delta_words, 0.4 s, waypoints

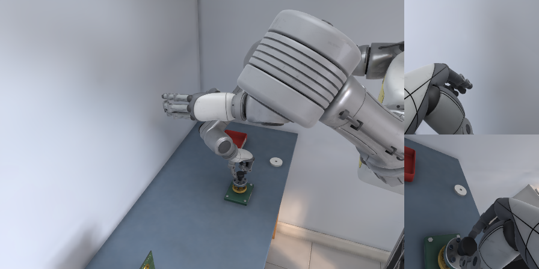R 127 823 926, 0 100 0, 88 0 48, 18, tips 15 28 134, 17 76 135, 7 48 68, -11 47 60. L -45 366 719, -46 24 86, 89 4 46, 104, tips 9 10 133, 25 -112 135, 7 -113 135, -11 -113 131. Base. Camera 936, -2 56 83, 100 3 0

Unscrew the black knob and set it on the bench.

R right 1 down 1 away 1 cw 51 open 6t499495500i500503500m500500502r500499502 L right 0 tipaway 0 B500500500
